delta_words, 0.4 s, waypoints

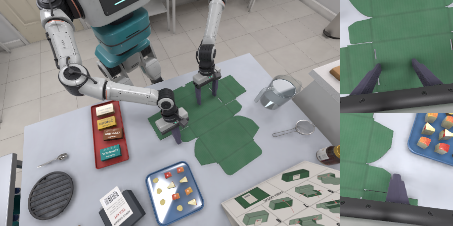R 13 720 232, 17 94 -29, -86 0 -51, 0. L 171 718 466, 14 96 -23, -85 0 -53, 89. Base. Camera 1496, -3 88 47, 100 4 0

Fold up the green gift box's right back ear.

R right 10 up 10 away 5 tipaway 2 tipright 4 open 1 L left 1 down 12 away 1 tipaway 0 open 1 B500500500
